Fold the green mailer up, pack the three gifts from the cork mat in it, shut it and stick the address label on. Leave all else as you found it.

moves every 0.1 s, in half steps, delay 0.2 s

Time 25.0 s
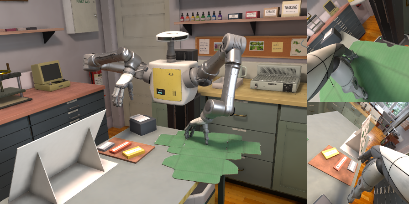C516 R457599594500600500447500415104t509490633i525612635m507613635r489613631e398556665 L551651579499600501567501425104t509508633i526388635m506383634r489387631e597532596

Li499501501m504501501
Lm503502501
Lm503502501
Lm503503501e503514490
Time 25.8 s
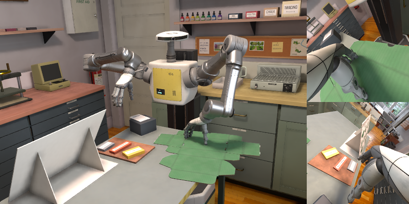C516 R457600594500600500447500415104t509490633i525612635m507613635r489613631e398556665 L550651579498600501565502424104t509509632i525387634m508384635r489387631e599534596

Lm501505501
Lm501506501
hold
Lm501507501
hold
Lm501508502
hold
Lm501508502
Lm501509501
hold
hold
Lm500510502
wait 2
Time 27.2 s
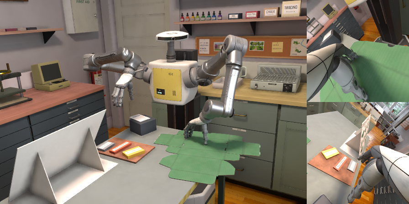C516 R457599594500600500447500415104t509490633i525612635m507613635r489613631e398556665 L550651579498600502564502423104t509511632i525387634m507385635r489387631e599534596

Lm500511502
hold
hold
hold
Lm500512501
hold
hold
Lm500512502
hold
Lm501513502
hold
hold
hold
hold
hold
Lm500513502
hold
Lm500514502
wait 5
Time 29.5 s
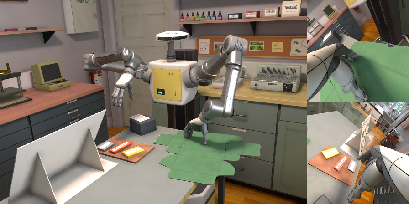C516 R457600594500600500447500415104t509490633i525612635m507613635r489613631e398556665 L550651579498600502563503423104t509511632i525387634m506387635r489387631e599534595

hold
hold
L502510501499500498500
hold
Lm501514501
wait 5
Lm501513501
hold
hold
Lm501512501
hold
L499494502500500500500m501511502
L500482500501500498500e509496505
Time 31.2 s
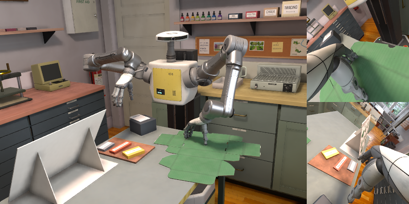C516 R457600594500600500447500415104t509490633i525612635m507613635r489613631e398556665 L550651579498600502563503423104t509511632i525387634m506388635r489387631e599534595

L501466502t500498501m501504501e520496510
L501452504t500502500m499492499e528490518
L499450504t499504500m499489499e528492518
L499468504m499491498e514496508
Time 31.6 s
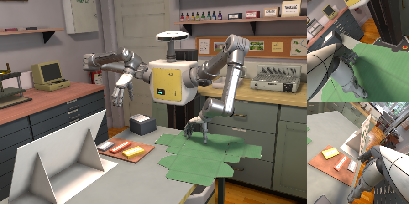C516 R457600594500600500447500415104t509490633i525612635m507613635r489613631e398556665 L550649579498600502563503423097t509506633i525387634m507399637r489387631e602533597

hold
hold
Lm500499500
hold
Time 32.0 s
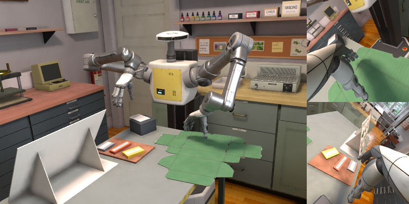C516 R457599594500600500447500415104t509490633i525612635m507613635r489613631e398556665 L550641579498600502563502423104t509510633i524387634m506388635r489387631e607532600

hold
R499494504 L499494502
R499486504e500492500 L499486502e495490496
R499476504e501480498 L499476502e495478496
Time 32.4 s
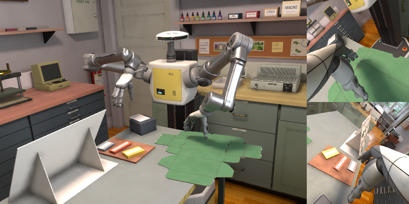C516 R457600594500600500447500415104t509490633i525612635m507613635r489613631e398556665 L550642579498600502563503423104t509510633i524387634m506387635r489387631e607532600

R501466504e501468498 L499464504e495466496
R499456504e501462498 L499454504e496460499
R499446502e502456499 L499446502e498456501
R499450502e501458498 L501452502e498458499
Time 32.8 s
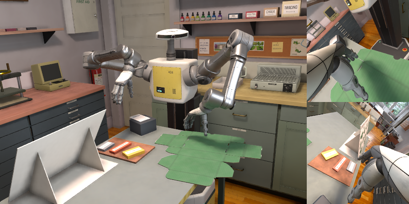C516 R457595594500600500447500415104t509490633i525612635m507613635r489613631e398551666 L550637579498600502563503423104t509510633i524387634m506387635r489387631e607527600

R501456502e501460498 L501454502e497458497
R499458504e501460498 L499456504e495458496
R499456504e500460500 L499456504e495458496
R499458504e501462498 L499458504e495460496
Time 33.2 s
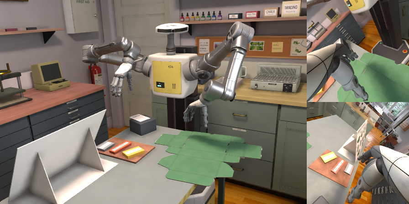C516 R457586594500600500447500415104t509490633i525612635m507613635r489613631e399542666 L550628579498600502563503423104t509510633i524387634m506387635r489387631e607518601

R499458504e501462498 L499456502e495460496
R499460502e501464498 L499458502e495462496
R499462502e501464498 L499460504e495464496
R499462504e501466498 L499462504e495464495
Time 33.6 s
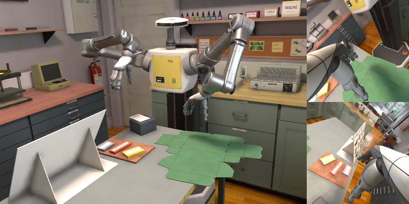C516 R457575594500600500447500415104t509490633i525612635m507613635r489613631e398533666 L550617579498600502563503423104t509510633i524387634m506387635r489387631e607509601

R499458504e501462498 L499458502e495460495
R501458504e501460498 L501458502e495458495
R501454504e501458498 L501454504e495458496
R499454504e501460498 L501454504e494458498
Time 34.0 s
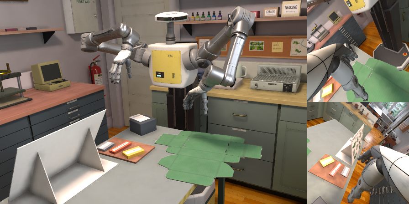C516 R457567594500600500447500415104t509490633i525612635m507613635r489613631e398524666 L550609579498600502563503423104t509510633i524387634m506387635r489387631e607500601

R499458504e501462498 L499456504e495460496
R499460504e501462498 L499458504e495460495
R499456502e501460498 L499456502e495460495
R499458502e501462498 L499458502e493460494
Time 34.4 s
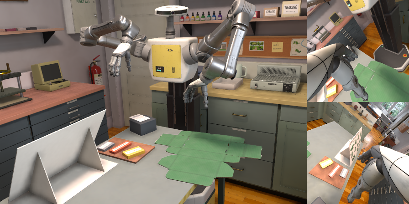C516 R457558594500600500447500415104t509490633i525612635m507613635r489613631e398515666 L550600579498600502563503423104t509510633i524387634m506387635r489387631e607491601

R499466504e499466498 L499466504e492464492
R499478504e499478498 L499478504e492476492
hold
L499496502
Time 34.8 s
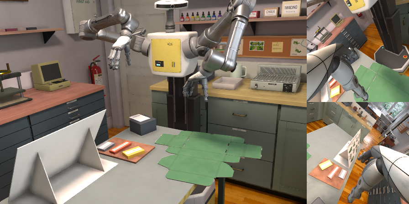C516 R457550594500600500447500415104t509490633i525612635m507613635r489613631e398507666 L550592579498600502563503423104t509510633i524387634m506387635r489387631e607483600

hold
hold
hold
B498503501
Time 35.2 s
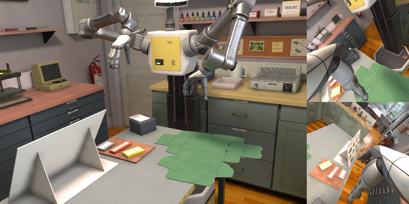C516 R457549594500600500447500415104t509490633i525612635m507613635r489613631e398506665 L550591579498600502563503423104t509510633i524387634m506387635r489387631e607481600

B492513506
B485527512
L512498503 B479537517
L518500501499500502500 B477540518
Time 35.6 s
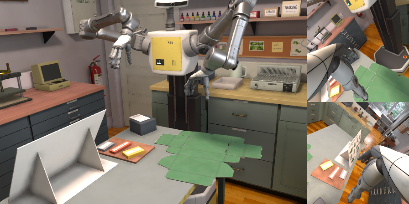C516 R460549593501600500448501414104t509490633i525612635m507613635r489613631e401505665 L554591579499600502564502423104t509510633i524387634m506387635r489387631e610481601

B479536516
B486525511
hold
B499501501
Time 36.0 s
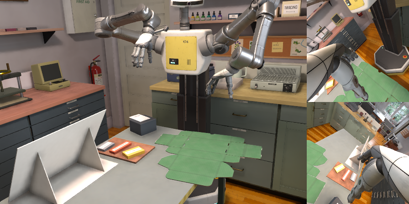C516 R489548590499600500453500412104t509490633i525612635m507613635r489613631e422505658 L583591580497600502568503427104t509510633i524387634m506387635r489387631e634481604

hold
B499501501
B498503502
B497505502
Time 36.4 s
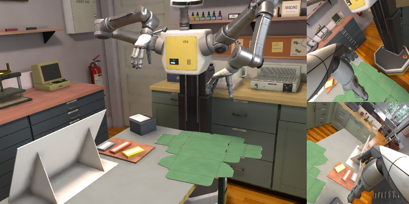C516 R485550590501600500453501412104t509490633i525612635m507613635r489613631e424506658 L580591580499600502568502427104t509510633i524387634m506387635r489387631e637481605

B497506502
B497506502
B497506502
B497506503
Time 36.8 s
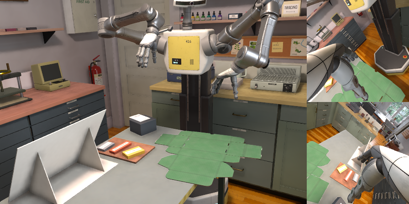C516 R493549589500600500454500411104t509490633i525612635m507613635r489613631e428505656 L587591581498600502569503427104t509510633i524387634m506387635r489387631e640481606

B496506503
B495507504
B495509504
B495509504
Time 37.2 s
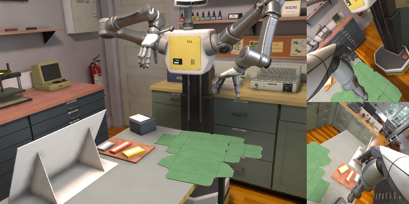C516 R495549589500600500454500411104t509490633i525612635m507613635r489613631e431505655 L589591581499600502569502428104t509510633i524387634m506387635r489387631e644481606

B495509504
B495509504
B495509504
B495509504
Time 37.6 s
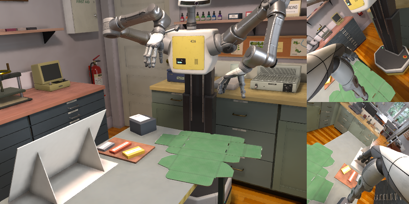C516 R501549588500600500456500410104t509490633i525612635m507613635r489613631e436505654 L596591582498600502570502429104t509510633i524387634m506387635r489387631e650481608

B495510504
B494510504
B494510505
B495509505
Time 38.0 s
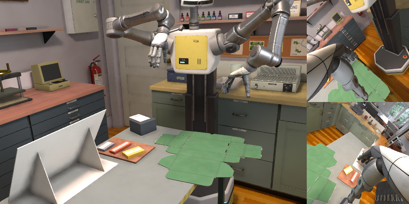C516 R507549588500600500457500410104t509490633i525612635m507613635r489613631e441505653 L602591582498600502571502430104t509510633i524387634m506387635r489387631e655481609

B495509504
B495509503
B495508504
B496508504
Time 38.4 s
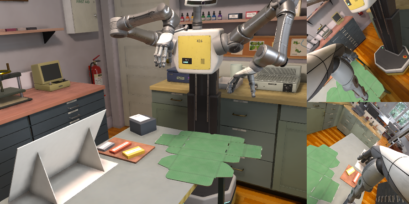C516 R514549587500600500458500409104t509490633i525612635m507613635r489613631e447505651 L608591583498600502572502431104t509510633i524387634m506387635r489387631e661481610

B496507503
B496507503
B496506503
B497506503
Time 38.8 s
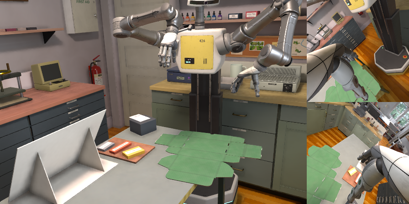C516 R519549587500600500459500409104t509490633i525612635m507613635r489613631e451505650 L613591584498600502573502431104t509510633i524387634m506387635r489387631e666481612

B497505502
B498504502
B498503501
B499503501
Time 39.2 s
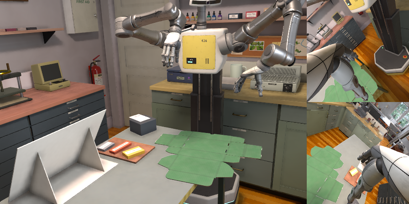C516 R522549587500600500459500409104t509490633i525612635m507613635r489613631e455505650 L617591584498600502573502432104t509510633i524387634m506387635r489387631e670481613

hold
hold
R499498504
hold
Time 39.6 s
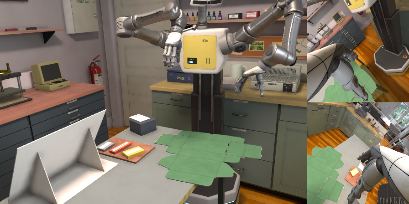C516 R524549587500600500460500409104t509490633i525612635m507613635r489613631e456505649 L618591584498600502573502432104t509510633i524387634m506387635r489387631e672481613

hold
hold
hold
hold
hold
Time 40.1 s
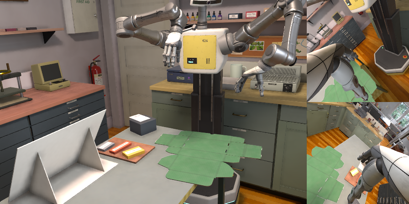C516 R524549587500600500460500409104t509490633i525612635m507613635r489613631e456505649 L618591584498600502573502432104t509510633i524387634m506387635r489387631e672481613

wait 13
Lm500502500
Li498500500m499521498r499511501
Li494500500m499546484r499545493
Li493500500m500558459r500563468
Li494501500m501543454r501554444
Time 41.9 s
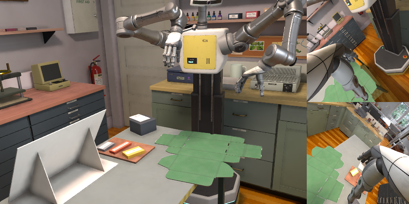C516 R524549587500600500460500409104t509490633i525612635m507613635r489613631e456505649 L618591584498600502573502432100t509510633i523387634m506400634r488394632e672481613

Lm501519467r502526449
Lm501505486
Lm500502493r500500492
Lm500500495r500500497
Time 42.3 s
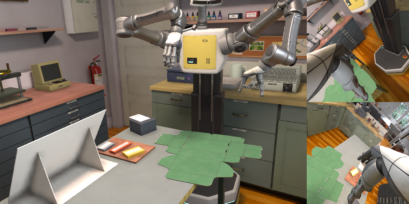C516 R524549587500600500460500409104t509490633i525612635m507613635r489613631e456505649 L618591584498600502573502432074t509510633i516388634m506452587r489457576e672481613

Ri499500500m500498500 Lm500500496
Ri497500500m499479498r499489501
Ri494500500m498453484r499455493
Ri493500500m500441458r500437468
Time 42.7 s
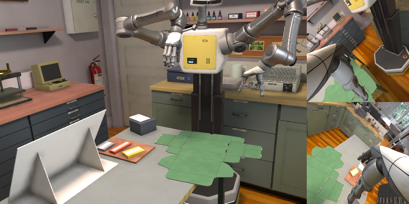C516 R524549587500600500460500409104t509490633i524612635m506611635r489613631e456505649 L618591584498600502573502432073t509510633i516388634m506453581r489457571e672481613

Rm501458454r501446443
Ri497500500m502482466r502475449
hold
Rm500498493
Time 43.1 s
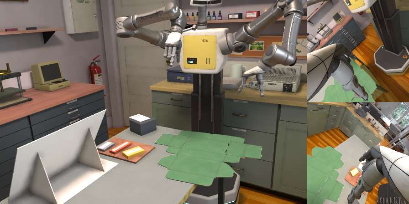C516 R524549587500600500460500409074t509490633i517611635m506549592r489544588e456505649 L618591584498600502573502432073t509510633i516388634m507453580r489457571e672481613

Rm500500495r500500498
L498498501
L495496496496496505500
L490492485490492512500e512504503
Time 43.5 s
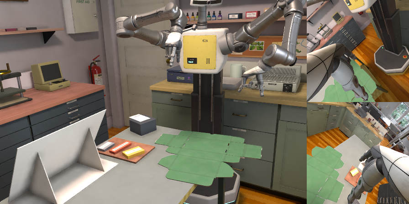C516 R524549587500600500460500409073t509490633i516612634m506547581r489544572e456505649 L618591584498600502573502432073t509510633i516388634m507453580r489457571e672481613

L485488473484488519500e518504509
L483486458478482525500e527508514
L486482444471474529500e540514520
L495478430467468530500e549518524
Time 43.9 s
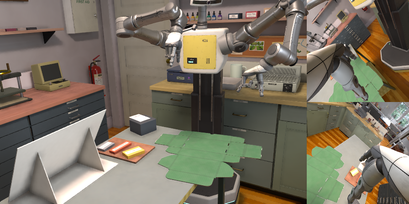C516 R524549587500600500460500409074t509490633i516612634m507547580r489544572e456505649 L615590579488599493577505437073t509510633i516388634m507453580r489457571e674482614

L510480420463462527500e557526528
L528486414463456523500e564536532
L550496418466452518500e568544533
L571514432473448509500e569552536
